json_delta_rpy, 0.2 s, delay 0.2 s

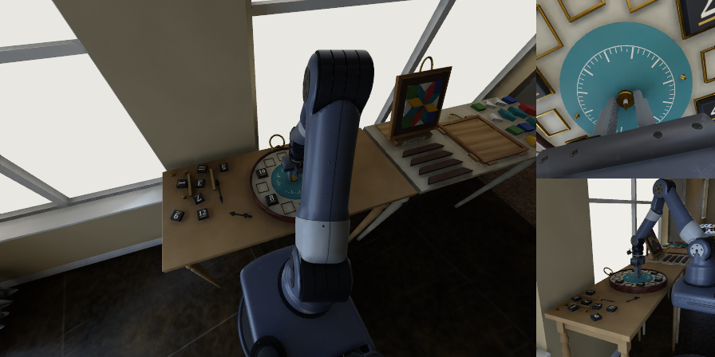R 452 -127 52, 0 0 -100, -10 -99 0, 27. Base. Camera 10 131 734, 56 -18 -81, -30 -95 0

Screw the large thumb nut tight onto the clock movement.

{"arm": {"position": {"x": 0.6, "y": -1.0, "z": 0.9}, "rotation": {"roll": 0.1, "pitch": 0.4, "yaw": 0.4}, "grip": 0.33}}
